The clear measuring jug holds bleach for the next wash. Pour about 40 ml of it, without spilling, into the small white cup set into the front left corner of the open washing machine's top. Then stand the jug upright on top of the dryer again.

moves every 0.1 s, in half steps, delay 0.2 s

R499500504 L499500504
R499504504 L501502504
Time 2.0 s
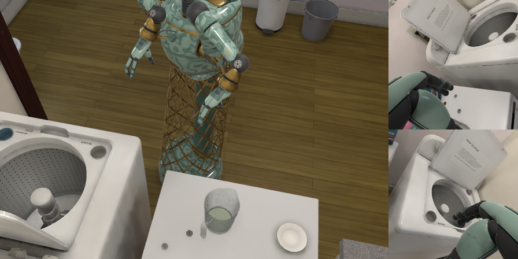C553 R462741499500600500427500431080t513490603i518589604m503590605e452686564 L523745451500600500573500568081t513510603i518411604m503411605e511685505

R501512504e501514496 L501510504e501514496
R501522504e501528496 L499524504e499526496
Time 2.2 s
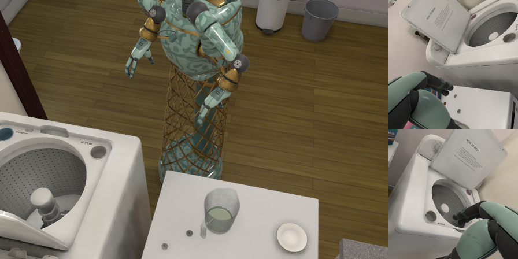C553 R462741499500600500427500431080t513490603i518589604m503590605e452686564 L523745451500600500573500568081t513510603i518411604m503411605e511685505

R499534504e499538496 L500534502e499538496
R499544504e499542496 L500542502e499542494
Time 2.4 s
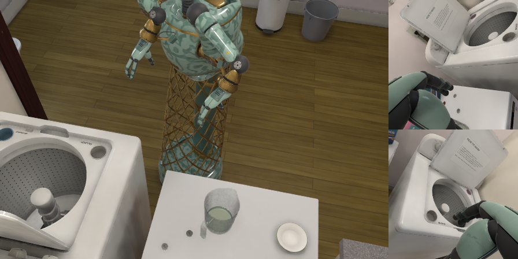C553 R462744499500600500427500431080t513490603i518589604m503590605e452689564 L523748451500600500573500568081t513510603i518411604m503411605e511688505

R500552502e499544494 L499552504e500544492
R502546502e499542494 L501546504e501542494
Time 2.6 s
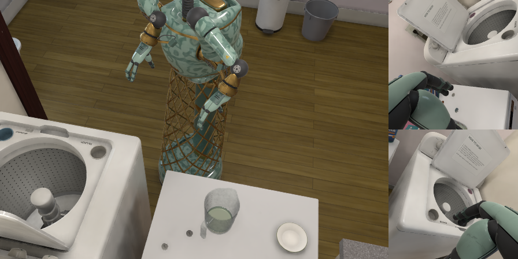C553 R462749499500600500427500432080t513490603i518589604m503590605e452694564 L523753451500600500573500568081t513510603i518411604m503411605e510692505

R501540504e501542496 L501538504e501540496
R501538504e500542498 L501538504e500540498
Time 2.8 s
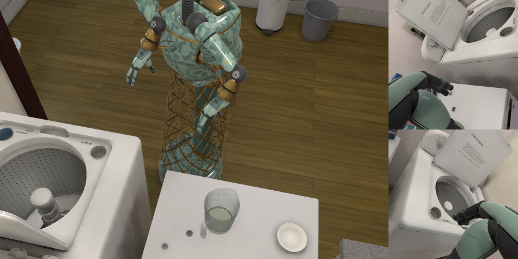C553 R462754499500600500427500431080t513490603i518589604m503590605e452698564 L523759451500600500573500568081t513510603i518411604m503411605e511697505

R501540504e498542498 L501540504e499542496
R499542504e499542496 L499540504e499542496
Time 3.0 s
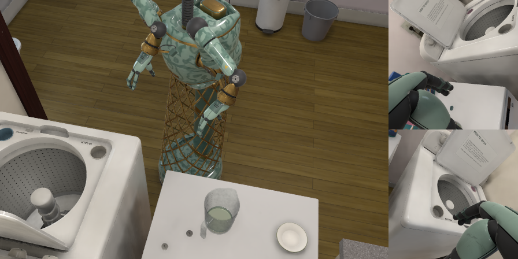C553 R462759499500600500427500431080t513490603i518589604m503590605e452703564 L523763451500600500573500568081t513510603i518411604m503411605e511701505

R499538504e498542498 L499538504e499542496
R499538504e498542498 L500538502e499542496
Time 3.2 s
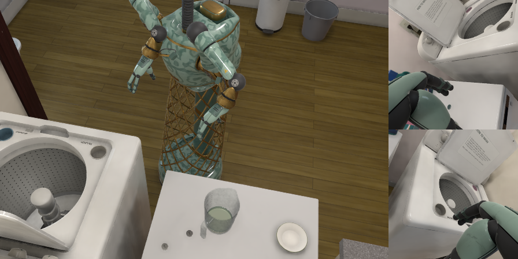C553 R462763499500600500427500431080t513490603i518589604m503590605e452707564 L523768451500600500573500568081t513510603i518411604m503411605e511706505

R501540504e501542496 L500538502e501542496
R501542504e501542496 L501542504e501542496
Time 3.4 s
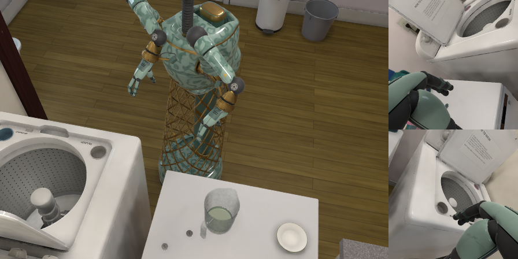C553 R462767499500600500427500431080t513490603i518589604m503590605e452712564 L523772451500600500573500568081t513510603i518411604m503411605e511710505

R502540502e499542496 L501540504e499542496
R500540502e499542496 L499538504e499542496
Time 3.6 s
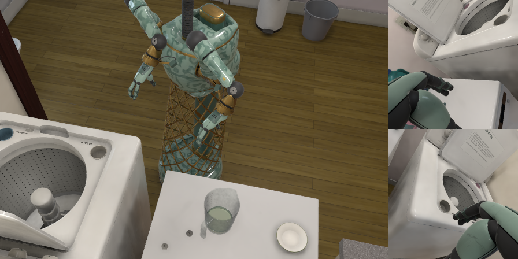C553 R462772499500600500427500431080t513490603i518589604m503590605e452716564 L523777451500600500573500568081t513510603i518411604m503411605e511715505

R499538504e498542498 L500538502e498542498
R499540504e498542498 L500540502e501542496
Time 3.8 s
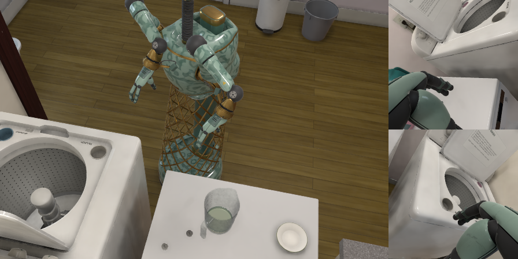C553 R462777499500600500427500431080t513490603i518589604m503590605e452721564 L523781451500600500573500568081t513510603i518411604m503411605e511719505

R499540504e501542496 L501538504e500542498
R501532504e500542498 L501530504e500542500
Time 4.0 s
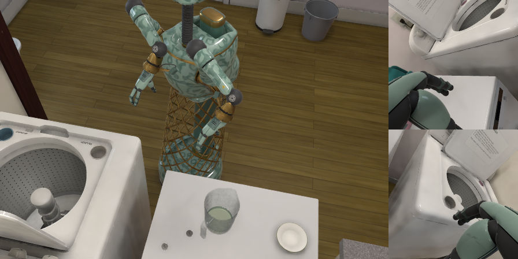C553 R462781499500600500427500431080t513490603i518589604m503590605e452725564 L523786451500600500573500568081t513510603i518411604m503411605e511724505

R501518504e500532500 L499518504e498532502
L499508504
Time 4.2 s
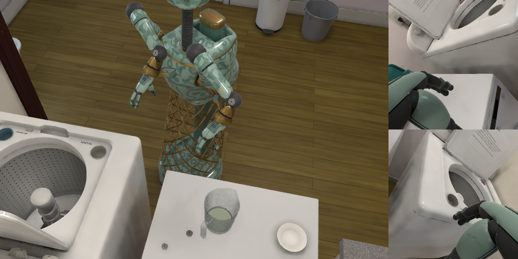C553 R462785499500600500427500432080t513490603i518589604m503590605e452730564 L523789451500600500573500568081t513510603i518411604m503411605e511728505

R500502502
L502500502
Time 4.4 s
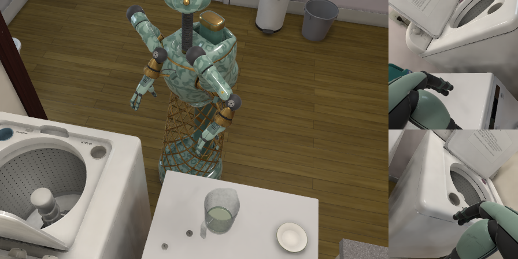C553 R462786499500600500427500431080t513490603i518589604m503590605e452731564 L523790451500600500573500568081t513510603i518411604m503411605e510730506

hold
hold
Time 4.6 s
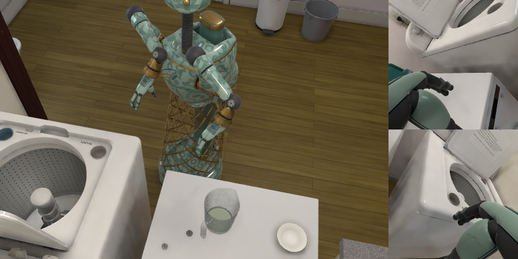C553 R462786499500600500427500431080t513490603i518589604m503590605e452731564 L523790451500600500573500568081t513510603i518411604m503411605e511730505

hold
Lt500503499i500496498m500498499
Lt500510495i500489494m500493496
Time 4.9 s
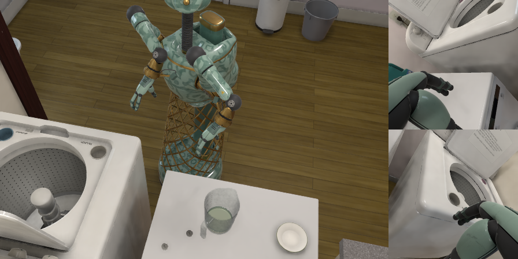C553 R462786499500600500427500431080t513490603i518589604m503590605e452731564 L523790451500600500573500568081t513510603i518411604m503410605e511730505

Lt498515491i500484490m500487492
Lt500517488i500482488m500486491
Lt500512490i500486490m500486490
